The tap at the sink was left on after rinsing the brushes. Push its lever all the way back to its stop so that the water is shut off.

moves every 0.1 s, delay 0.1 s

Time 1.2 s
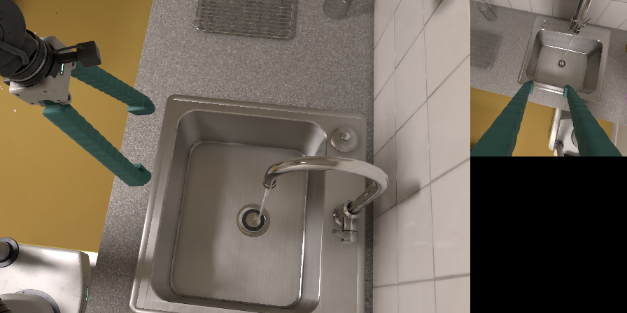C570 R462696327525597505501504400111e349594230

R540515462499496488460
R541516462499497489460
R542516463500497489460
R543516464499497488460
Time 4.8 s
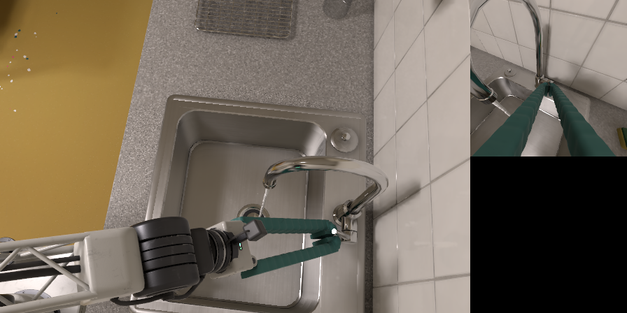C570 R554720287568571517524500403000e367594241

R505496500
R506495499
R507494499
R507494500
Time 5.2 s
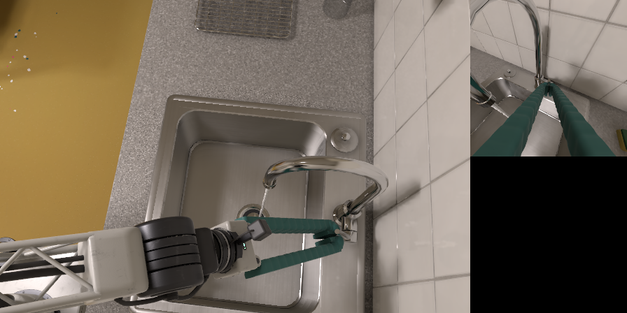C570 R555719287568571517524500403000e368594241

R506494500
R506494500
R506494500
R506494499
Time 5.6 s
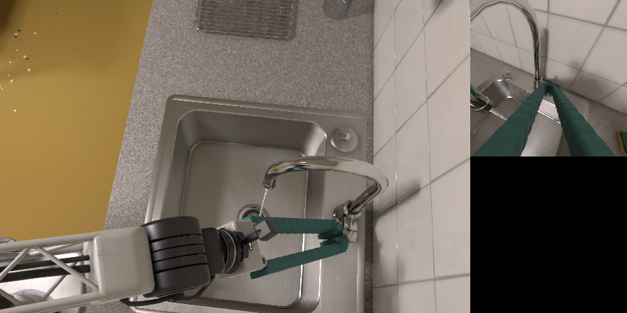C570 R558718287568571517524500403000e370594241

R507494499
R507494499
R507494500
R507494500
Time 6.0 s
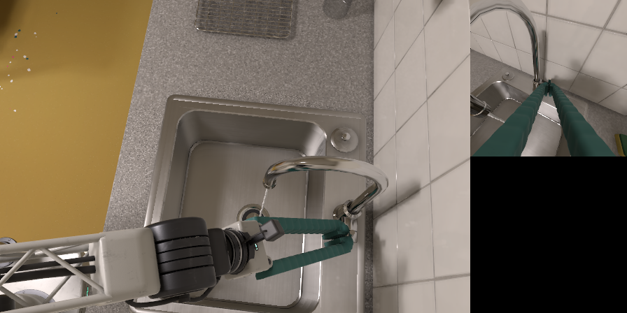C570 R560717286568571517524500403000e371594242

R507495500
R507495499
R508495499
R507496499
